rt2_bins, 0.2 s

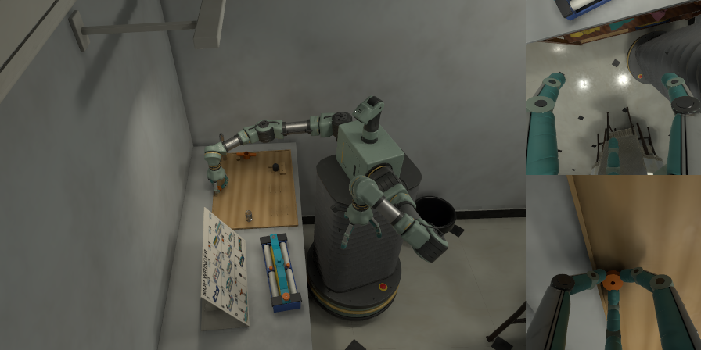R 655 -335 25, 1 1 -100, -58 82 0, 23, tips 0 -20 145, 17 9 144, -16 10 145. L 253 360 329, 0 0 -100, 0 -100 0, 142, tips 0 82 147, 71 -41 147, -71 -41 147. Base. Camera 813 1202 1624, -18 -68 -71, -95 31 -6

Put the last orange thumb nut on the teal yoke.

0 128 128 132 128 128 128 240 128 128 128 128 128 128 128 128 128 128 128 128 128 128 128 0 128 128 128 128 128 128 128 128 128 128 128 128
